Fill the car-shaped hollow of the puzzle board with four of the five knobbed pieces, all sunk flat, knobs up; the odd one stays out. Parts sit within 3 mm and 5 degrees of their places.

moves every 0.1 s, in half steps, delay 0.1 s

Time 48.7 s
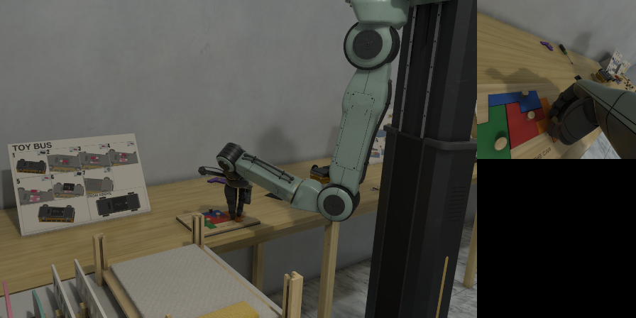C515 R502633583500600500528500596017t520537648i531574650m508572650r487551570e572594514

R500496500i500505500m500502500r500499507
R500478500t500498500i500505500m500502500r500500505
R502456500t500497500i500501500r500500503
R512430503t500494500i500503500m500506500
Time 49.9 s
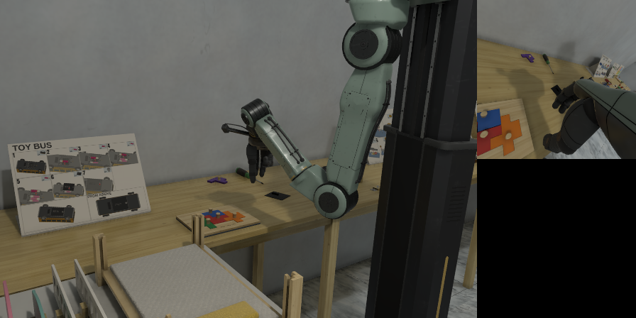C515 R520599589499600500529500596060t520517648i531595650m508595650r487549579e571594517

hold
hold
hold
hold
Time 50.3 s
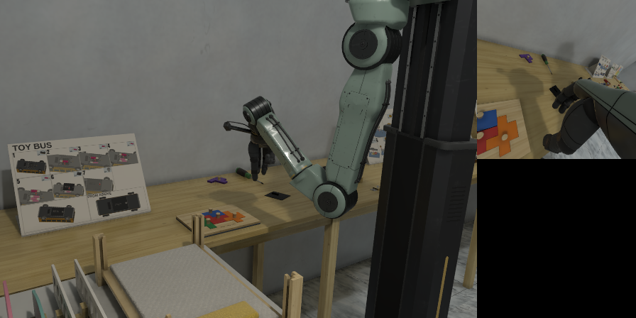C515 R521598589500600500529500596060t520517648i531595650m508595650r487549579e571594518

hold
hold
hold
hold
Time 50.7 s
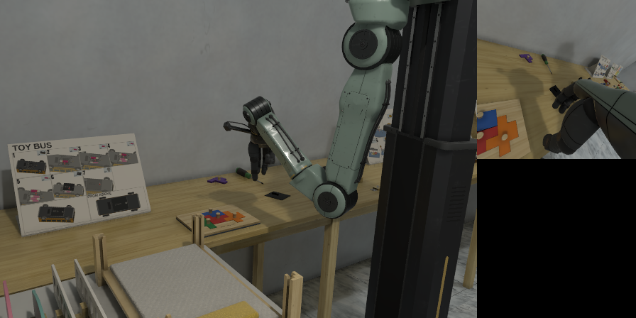C515 R521598589500600500529500596060t520517648i531595650m508595650r487549579e571594518

hold
hold
hold
hold
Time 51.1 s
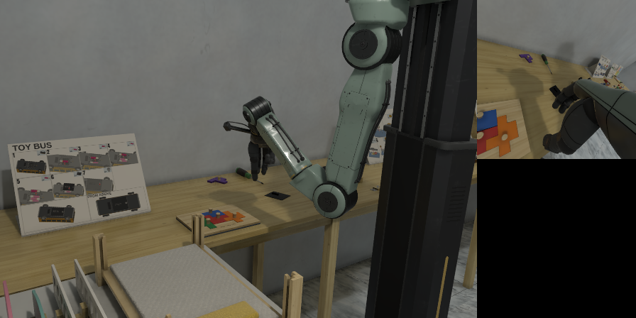C515 R521598589500600500529500596060t520517648i531595650m508595650r487549579e571594518

done
